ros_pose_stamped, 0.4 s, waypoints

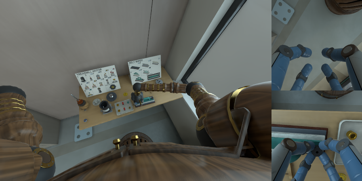R 520 -103 878, 0 0 -100, 58 81 0, 20, tips 0 -20 178, 21 -1 179, 1 20 179, -18 1 179. L -8 594 1174, 0 0 -100, 0 -100 0, 40, tips 0 30 179, 30 0 179, 0 -29 179, -30 0 179. Base. Head -10 58. Camera 103 -10 1799, 52 -10 -85, -18 -98 0
right_pose: {position: {x: 0.5202, y: -0.1032, z: 0.8784}, orientation: {x: -0.306, y: -0.952, z: 0.000, w: 0.001}}
right_gripper: {position: 0.0197}
right_thumb: {thumb_x: 0.0000, thumb_y: -0.0198, thumb_z: 0.1782}
right_index: {index_x: 0.0209, index_y: -0.0005, index_z: 0.1789}
right_middle: {middle_x: 0.0006, middle_y: 0.0196, middle_z: 0.1786}
right_ring: {ring_x: -0.0181, ring_y: 0.0005, ring_z: 0.1792}
left_pose: {position: {x: -0.0076, y: 0.5942, z: 1.1739}, orientation: {x: 1.000, y: -0.002, z: 0.001, w: 0.002}}
left_gripper: {position: 0.0395}
left_thumb: {thumb_x: 0.0000, thumb_y: 0.0298, thumb_z: 0.1791}
left_index: {index_x: 0.0296, index_y: 0.0000, index_z: 0.1787}
left_middle: {middle_x: 0.0000, middle_y: -0.0293, middle_z: 0.1787}
left_ring: {ring_x: -0.0296, ring_y: 0.0001, ring_z: 0.1786}
base: {forward: 0.0000, left: 0.0000, turn_left: 0.000}
head: {pan: -0.182, tilt: 1.013}

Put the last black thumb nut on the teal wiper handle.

right_pose: {position: {x: 0.5200, y: -0.1032, z: 0.8778}, orientation: {x: -0.408, y: -0.913, z: 0.000, w: 0.001}}
right_gripper: {position: 0.0050}
right_thumb: {thumb_x: 0.0000, thumb_y: -0.0109, thumb_z: 0.1734}
right_index: {index_x: 0.0049, index_y: 0.0024, index_z: 0.1699}
right_middle: {middle_x: -0.0005, middle_y: 0.0050, middle_z: 0.1709}
right_ring: {ring_x: -0.0024, ring_y: -0.0006, ring_z: 0.1709}
left_pose: {position: {x: -0.0076, y: 0.5940, z: 1.1740}, orientation: {x: 1.000, y: -0.002, z: 0.001, w: 0.002}}
left_gripper: {position: 0.0400}
left_thumb: {thumb_x: 0.0000, thumb_y: 0.0299, thumb_z: 0.1793}
left_index: {index_x: 0.0299, index_y: 0.0000, index_z: 0.1788}
left_middle: {middle_x: 0.0000, middle_y: -0.0297, middle_z: 0.1789}
left_ring: {ring_x: -0.0299, ring_y: 0.0000, ring_z: 0.1788}
